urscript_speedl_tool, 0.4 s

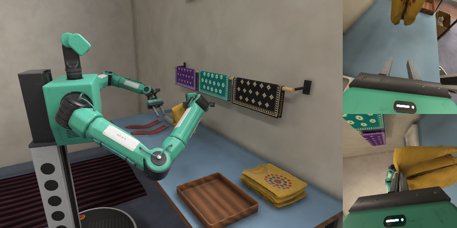R 76 340 1220, -24 24 94, 12 97 -22, 4. L -86 484 1476, 42 64 -64, -83 -1 -55, 41. Base. Camera 637, -1 31 95, 100 3 0

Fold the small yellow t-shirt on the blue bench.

speedl(in_tool([-0.001, 0.000, 0.001, 0.00, 0.00, 0.00]), a=5) # right
rq_move(252) # right
speedl(in_tool([0.000, 0.000, 0.000, 0.00, 0.00, 0.00]), a=5) # left
rq_move(160) # left
set_base([0.000, 0.000, 0.000])
